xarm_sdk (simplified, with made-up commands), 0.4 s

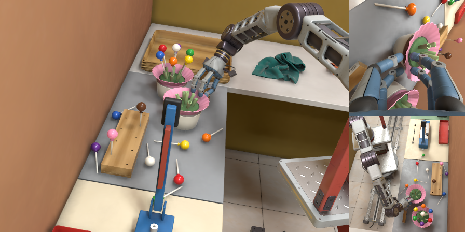R 833 253 102, -38 55 -74, -42 61 67, 13, tips 18 -14 146, 18 14 146, -18 15 146, -18 -14 146. Base. Camera -430 751 896, 79 -26 -56, -23 -97 11
arm.set_servo_cartesian([832.8, 253.2, 102.2, 138.1, 0.1, -145.5])
arm.set_gripper_position(87)
arm.move_thumb(18.5, -14.5, 145.9)
arm.move_index(18.4, 14.5, 146.1)
arm.move_middle(-18.4, 14.7, 146.0)
arm.move_ring(-18.4, -14.5, 146.0)
base.move(0.0, 0.0, 0.0)

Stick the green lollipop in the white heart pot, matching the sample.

arm.set_servo_cartesian([838.6, 229.9, 136.0, 139.6, -0.5, -142.5])
arm.set_gripper_position(91)
arm.move_thumb(18.5, -14.5, 146.9)
arm.move_index(18.4, 14.7, 146.2)
arm.move_middle(-18.4, 15.3, 145.9)
arm.move_ring(-18.4, -15.1, 146.9)
base.move(0.2, -0.1, 0.0)
